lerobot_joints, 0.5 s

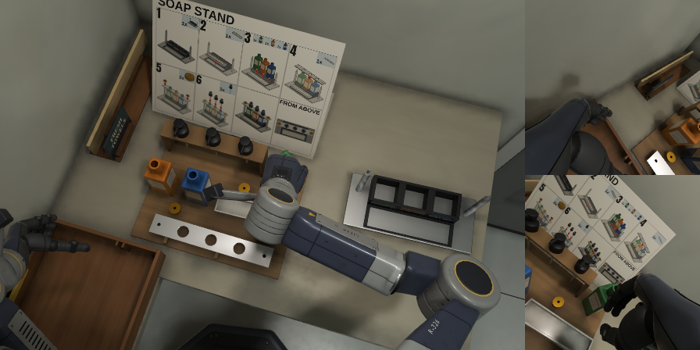R joints 32 60 -92 105 24 -87 76, 483 -74 174, 0 0 -100, 100 -10 0, 16, tips 15 31 124, 23 62 125, 6 63 125, -10 40 66, -21 39 59. L joints 39 -8 6 134 22 -98 44, 340 303 197, 36 -56 -75, -44 -81 39, 96, tips 15 12 123, 21 -106 124, 4 -106 125, -13 -107 122, -28 -104 102. Torso joints 669. Base. Camera 173 -94 1072, 35 5 -94, 11 -99 -1
{"right_j1.pos": 32.4, "right_j2.pos": 59.7, "right_j3.pos": -91.6, "right_j4.pos": 105.2, "right_j5.pos": 24.1, "right_j6.pos": -87.3, "right_j7.pos": 76.1, "right_grip.pos": 17, "right_thumb_x.pos": 15.3, "right_thumb_y.pos": 31.2, "right_thumb_z.pos": 124.1, "right_index_x.pos": 23.4, "right_index_y.pos": 61.8, "right_index_z.pos": 124.8, "right_middle_x.pos": 6.4, "right_middle_y.pos": 63.3, "right_middle_z.pos": 125.2, "right_ring_x.pos": -9.6, "right_ring_y.pos": 40.1, "right_ring_z.pos": 65.8, "right_little_x.pos": -21.0, "right_little_y.pos": 39.4, "right_little_z.pos": 59.3, "left_j1.pos": 38.8, "left_j2.pos": -7.7, "left_j3.pos": 5.6, "left_j4.pos": 134.0, "left_j5.pos": 21.9, "left_j6.pos": -98.3, "left_j7.pos": 44.4, "left_grip.pos": 100, "left_thumb_x.pos": 15.1, "left_thumb_y.pos": 12.0, "left_thumb_z.pos": 123.1, "left_index_x.pos": 21.1, "left_index_y.pos": -105.7, "left_index_z.pos": 124.2, "left_middle_x.pos": 4.0, "left_middle_y.pos": -106.2, "left_middle_z.pos": 125.3, "left_ring_x.pos": -12.5, "left_ring_y.pos": -106.9, "left_ring_z.pos": 121.5, "left_little_x.pos": -28.1, "left_little_y.pos": -104.4, "left_little_z.pos": 102.2, "t1.pos": 669.0, "forward.pos": 0.0, "left.pos": 0.0, "turn_left.pos": 0.0}

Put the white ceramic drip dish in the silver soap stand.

{"right_j1.pos": 26.0, "right_j2.pos": 49.2, "right_j3.pos": -100.6, "right_j4.pos": 95.9, "right_j5.pos": 11.2, "right_j6.pos": -82.5, "right_j7.pos": 86.9, "right_grip.pos": 18, "right_thumb_x.pos": 15.3, "right_thumb_y.pos": 30.3, "right_thumb_z.pos": 124.0, "right_index_x.pos": 23.5, "right_index_y.pos": 63.1, "right_index_z.pos": 125.7, "right_middle_x.pos": 6.5, "right_middle_y.pos": 64.0, "right_middle_z.pos": 125.1, "right_ring_x.pos": -10.2, "right_ring_y.pos": 40.2, "right_ring_z.pos": 66.2, "right_little_x.pos": -21.4, "right_little_y.pos": 39.4, "right_little_z.pos": 59.5, "left_j1.pos": 38.8, "left_j2.pos": -8.0, "left_j3.pos": 5.5, "left_j4.pos": 133.9, "left_j5.pos": 21.9, "left_j6.pos": -98.0, "left_j7.pos": 44.3, "left_grip.pos": 100, "left_thumb_x.pos": 15.1, "left_thumb_y.pos": 12.0, "left_thumb_z.pos": 123.1, "left_index_x.pos": 21.1, "left_index_y.pos": -105.7, "left_index_z.pos": 124.2, "left_middle_x.pos": 4.0, "left_middle_y.pos": -106.2, "left_middle_z.pos": 125.3, "left_ring_x.pos": -12.5, "left_ring_y.pos": -106.9, "left_ring_z.pos": 121.5, "left_little_x.pos": -28.1, "left_little_y.pos": -104.4, "left_little_z.pos": 102.2, "t1.pos": 670.3, "forward.pos": 0.0, "left.pos": 0.1, "turn_left.pos": 0.0}
